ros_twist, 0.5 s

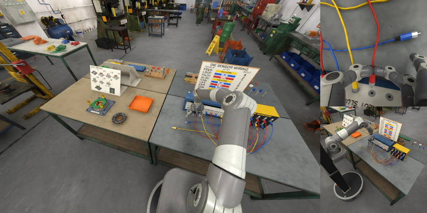R 728 20 49, 2 -18 -98, 1 98 -18, 0, tips 0 -13 158, 30 95 176, 0 9 160, -30 94 176. Base. Camera 16 180 888, 64 19 -74, 29 -96 0

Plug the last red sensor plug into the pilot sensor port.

twist: {linear: {x: 0.005, y: -0.001, z: -0.003}, angular: {x: 0.00, y: 0.00, z: 0.00}}
gripper: {position: 0.000}
thumb: {thumb_x: 0.000, thumb_y: -0.003, thumb_z: 0.002}
index: {index_x: 0.000, index_y: 0.002, index_z: 0.000}
middle: {middle_x: 0.000, middle_y: 0.004, middle_z: 0.003}
ring: {ring_x: 0.000, ring_y: 0.000, ring_z: 0.000}
cmd_vel: {linear: {x: 0.000, y: 0.000}, angular: {z: 0.000}}
